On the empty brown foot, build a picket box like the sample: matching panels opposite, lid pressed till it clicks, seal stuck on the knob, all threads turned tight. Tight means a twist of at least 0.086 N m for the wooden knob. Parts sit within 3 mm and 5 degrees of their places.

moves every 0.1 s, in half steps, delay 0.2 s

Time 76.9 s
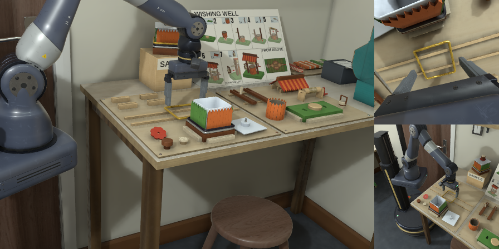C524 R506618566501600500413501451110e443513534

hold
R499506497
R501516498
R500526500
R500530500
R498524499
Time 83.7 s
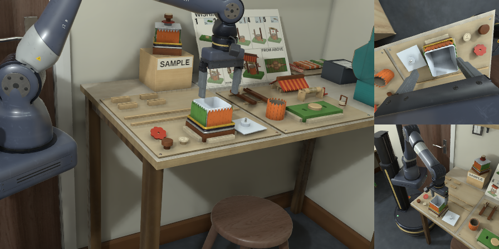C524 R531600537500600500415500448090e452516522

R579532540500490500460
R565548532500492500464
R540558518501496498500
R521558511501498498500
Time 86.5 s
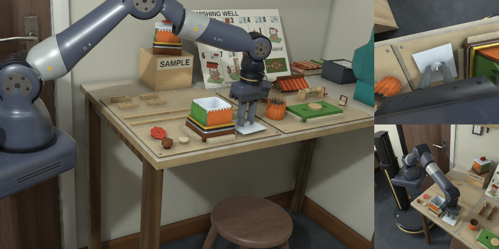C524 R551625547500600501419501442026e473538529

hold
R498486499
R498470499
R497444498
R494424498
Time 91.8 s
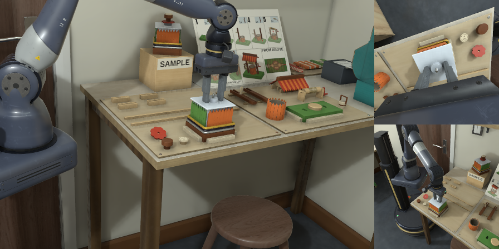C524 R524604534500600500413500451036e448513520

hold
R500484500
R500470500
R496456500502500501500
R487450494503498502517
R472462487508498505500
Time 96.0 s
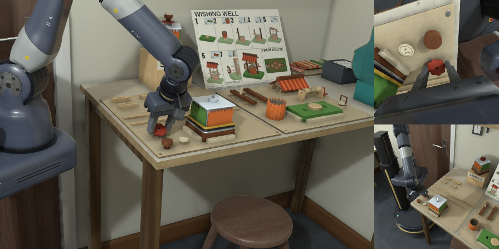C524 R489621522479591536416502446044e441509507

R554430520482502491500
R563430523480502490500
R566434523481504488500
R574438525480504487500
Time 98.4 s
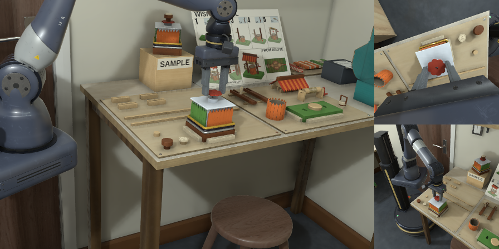C524 R524599534502600499413501451044e445512520

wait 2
R498502499
R498508499
R500510500
R500508500
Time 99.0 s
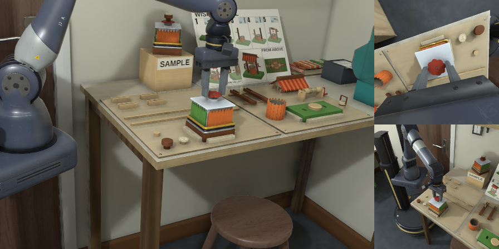C524 R524600534502600499413501451044e446512520

R500504500
hold
hold
hold
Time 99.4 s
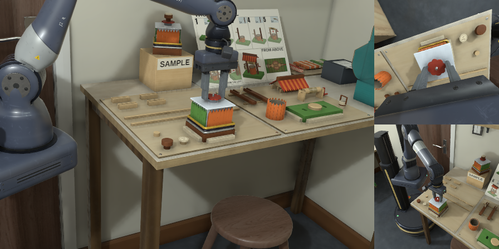C524 R524602534502600499413501451044e446512520

R498500499500500500511
hold
hold
hold
hold
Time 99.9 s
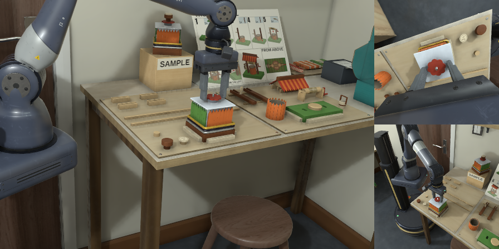C524 R524602534502600499413501451055e446512520

hold
R498486499
R497474498
R493466493500496500500
R485468483500492500485
R468478468500486500500
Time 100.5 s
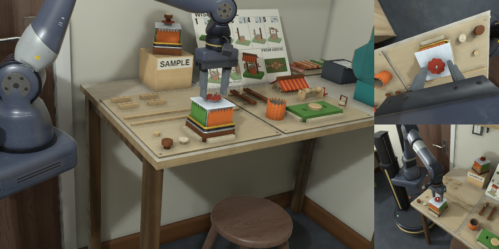C524 R524599534502600499413501450055e444511520

R453494454501478503500
R442514442501472503500
R438530437500470500500
R439546440500470500500
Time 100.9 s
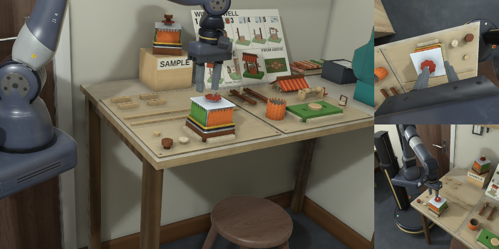C524 R516596526501600500420501439040e436507516

R444558446500472500500
R449564449499474502500
R453562454499478502500
R462552462500482500500
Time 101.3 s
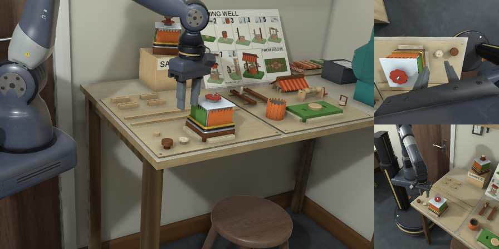C524 R504607514501600500436501424040e431505512

R468544468500484500500
R478530479500490500500
R486518489499494502500
R494506494
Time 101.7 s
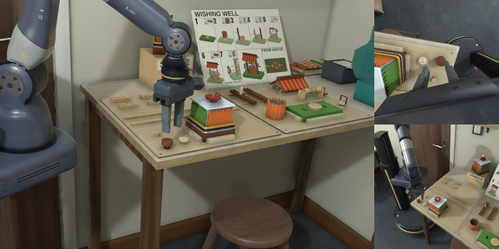C524 R496618506501600500446500416040e432505510

hold
hold
hold
hold
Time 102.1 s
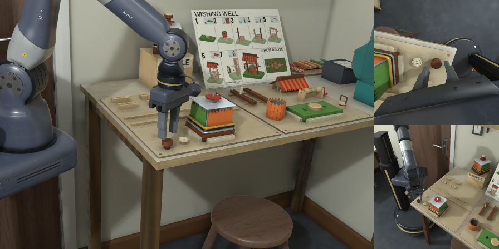C524 R495619505500600500448500415040e432505510

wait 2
R500506500
R500516500
R499524502
R499526502
R500522500
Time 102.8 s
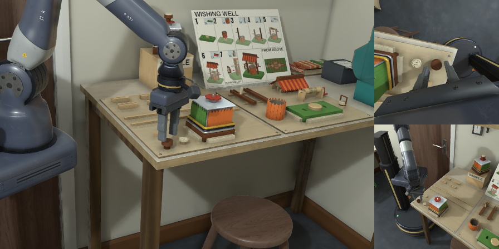C524 R495622505500600500448500415040e434506510

R500514500501500498500
R498508499
R498504499
R500502500
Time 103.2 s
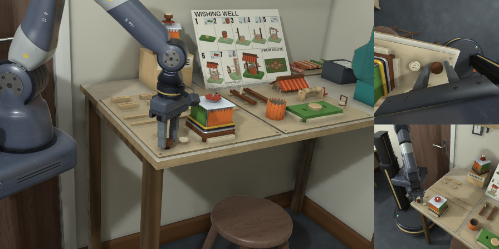C524 R495626505500600500448500415040e436507509

hold
R500500500500500500479
hold
hold
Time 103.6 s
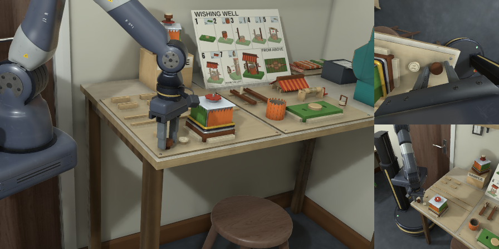C524 R495626505500600500448500415035e437507509

hold
hold
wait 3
R499486502
R502470504
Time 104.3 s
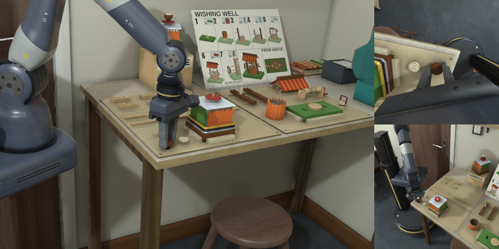C524 R495626505500600500448500415028e437507509

R511452512500494500500
R523438524500488500500
R539430539500480500500
R551428551500474500500
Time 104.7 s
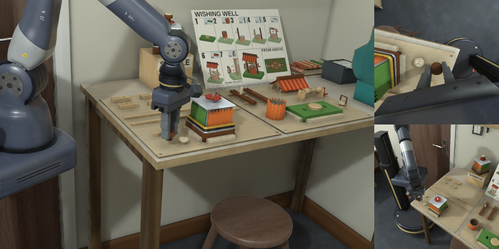C524 R498617507501600500451500413028e432505511

R556428557500472500500
R555432556500474500500
R554438553502474501500
R549450550502474501500
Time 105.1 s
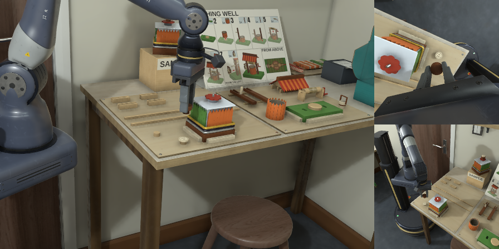C524 R509601519501600500469500405028e433506514

R542468543500478500500
R532484535500484500500
R532492532501484498500
R534498533501484498500
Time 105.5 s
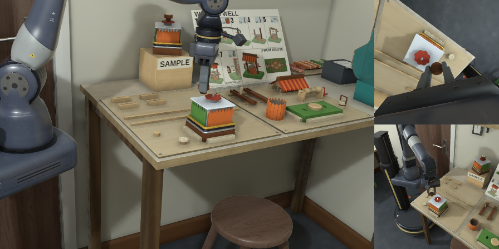C524 R518593528500600500485500401028e439508518

R524504525500488500500
R515508517500492500500
R506506506
R502502501
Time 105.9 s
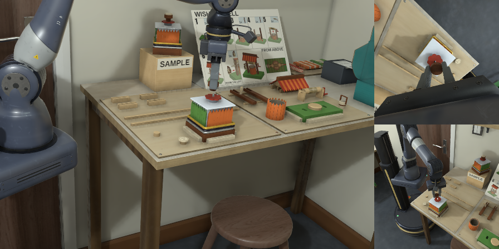C524 R524594534500600500494500400028e445511520

hold
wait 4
R497506501
R497512501500498500500
R498514499
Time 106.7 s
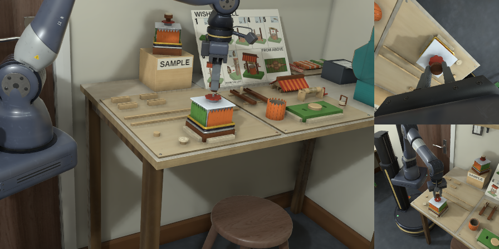C524 R524594534500600500495500400028e445511520

R498514499
hold
hold
R500502500500546500500
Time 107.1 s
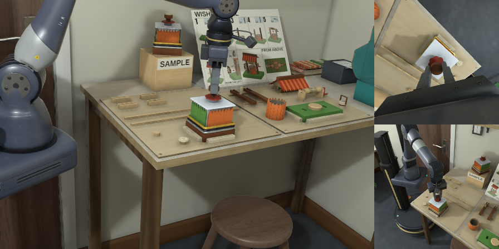C524 R524597534500600500496500400028e446512520

R500502500500594500500
R498502499500610500500
R498502499500612500500
R500502500500612500500
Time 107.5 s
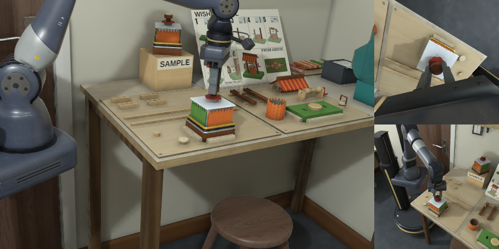C524 R524597534500600500453500412028e445512520

R500502500499612502500
R500502500499614502500
R498502499500612500500
R497502501500612500500
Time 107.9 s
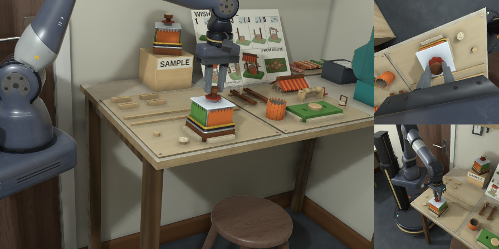C524 R524597534500600500403500475028e446512520

R499502502500612500500
R500502500499614502500
R500502500502612501500
R498502499500612500500
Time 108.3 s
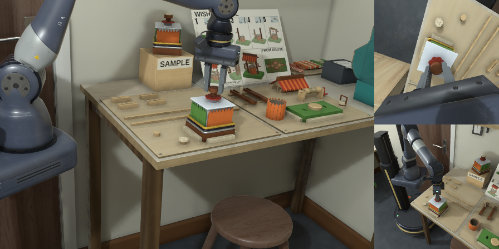C524 R524597534501600500416500555028e446512520

R500502500500612500500
R500502500500612500500
R500502500502614501500
R500502500500612500500
